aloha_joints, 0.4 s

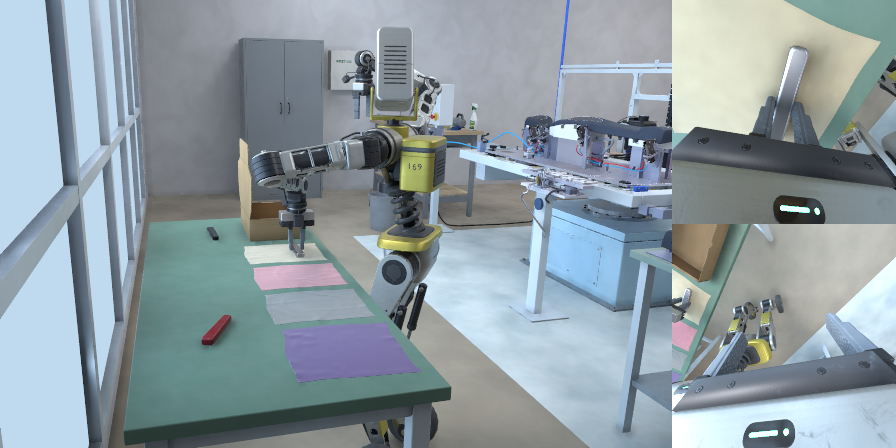R joints 2 122 40 111 -42 110 -138, 268 -301 431, 0 0 -100, 0 -100 0, 110. L joints 82 51 -111 129 68 -72 32, 303 175 22, 0 0 -100, -77 -64 0, 25. Torso joints 456. Base. Camera -593 1847 580, 40 -88 -25, -91 -41 2
[1.430, 0.897, -1.938, 2.257, 1.185, -1.263, 0.563, 0.23, 0.030, 2.128, 0.700, 1.941, -0.734, 1.917, -2.414, 1.00, 0.456, 0.000, 0.000, 0.000]

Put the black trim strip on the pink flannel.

[1.431, 0.896, -1.937, 2.254, 1.187, -1.263, 0.560, 0.45, 0.030, 2.128, 0.700, 1.941, -0.734, 1.917, -2.414, 1.00, 0.456, 0.000, 0.000, 0.000]
